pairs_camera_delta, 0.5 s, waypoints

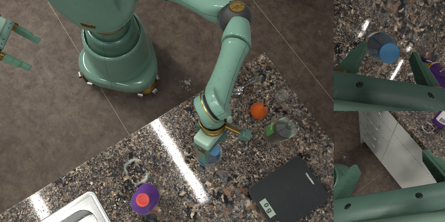R -408 -176 978, 75 40 53, 2 78 -62, 110. L 134 109 935, 13 58 81, -63 67 -38, 76. Camera 1125, 0 -24 -97

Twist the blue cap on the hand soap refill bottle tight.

R: position x=+0 y=+0 z=+0 | L: position x=+1 y=+3 z=+2 rotation rx=+4.6 ry=-34.8 rz=-54.8
